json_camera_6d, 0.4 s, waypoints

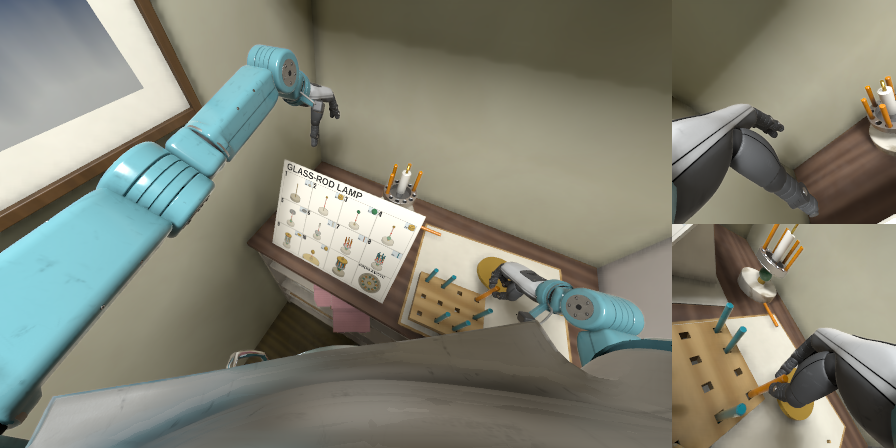R 415 170 585, 0 57 82, 1 -82 57, 0, tips 15 35 124, 16 56 125, 6 44 68. L -29 -259 602, 10 47 88, -47 80 -38, 96, tips 15 12 123, 21 -106 124, 4 -106 125. Base. Camera 701, 0 -57 -82
{"right": {"position": [0.415, 0.170, 0.585], "rotation": [-1.000, -0.003, 0.005, 0.006, -0.820, 0.572], "gripper": 0.000, "thumb": [0.015, 0.035, 0.124], "index": [0.016, 0.056, 0.125], "middle": [0.006, 0.044, 0.068]}, "left": {"position": [-0.029, -0.259, 0.602], "rotation": [0.880, 0.372, -0.296, -0.465, 0.801, -0.377], "gripper": 0.096, "thumb": [0.015, 0.012, 0.123], "index": [0.021, -0.106, 0.124], "middle": [0.004, -0.106, 0.125]}, "base": [0.000, 0.000, 0.000]}

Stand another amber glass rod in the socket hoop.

{"right": {"position": [0.391, 0.113, 0.568], "rotation": [-1.000, 0.003, -0.001, -0.003, -0.820, 0.572], "gripper": 0.000, "thumb": [0.017, 0.048, 0.119], "index": [0.019, 0.044, 0.120], "middle": [0.007, 0.044, 0.063]}, "left": {"position": [-0.029, -0.259, 0.602], "rotation": [0.880, 0.372, -0.296, -0.465, 0.801, -0.378], "gripper": 0.096, "thumb": [0.015, 0.012, 0.123], "index": [0.021, -0.106, 0.124], "middle": [0.004, -0.106, 0.125]}, "base": [0.000, 0.000, 0.000]}
